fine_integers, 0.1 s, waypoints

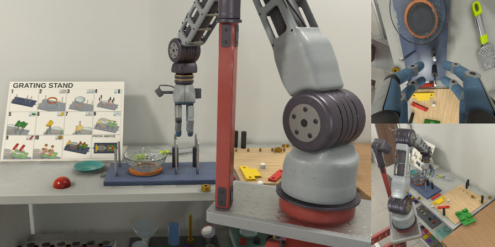R 543 431 980, 0 0 -100, 90 44 0, 34, tips 18 -25 146, 18 25 147, -18 24 146, -18 -24 146. Base. Camera -582 -46 1281, 90 38 -22, 39 -92 0
54275,43074,98035,16637,26624,41,3355,1848,-2482,14649,1842,2473,14686,-1842,2397,14631,-1842,-2416,14628,0,0,0

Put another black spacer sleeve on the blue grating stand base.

54864,38239,100496,16603,26695,-24,3316,1848,-2460,14685,1842,2417,14622,-1842,2441,14641,-1842,-2461,14638,2,-3,12
